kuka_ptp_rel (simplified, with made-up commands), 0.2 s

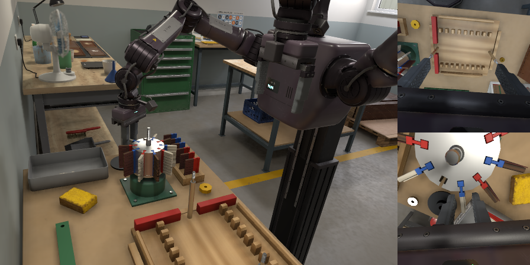R joints 114 18 -130 75 -64 29 -160, 584 -152 158, 0 0 -100, 81 59 0, 27. L joints -3 146 35 115 -78 60 143, 375 239 423, 0 0 -100, 0 100 0, 110. Torso joints 778. Base. Camera 812 688 609, -45 -79 -43, -89 46 9

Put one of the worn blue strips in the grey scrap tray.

R: PTP_REL {A1 -1.23, A2 -0.03, A3 -0.17, A4 0.09, A5 0.88, A6 -1.04, A7 0.42}
R: GRIP(0.0)
L: PTP_REL {A1 0.28, A2 -0.18, A3 -0.01, A4 0.24, A5 -0.11, A6 0.02, A7 0.01}
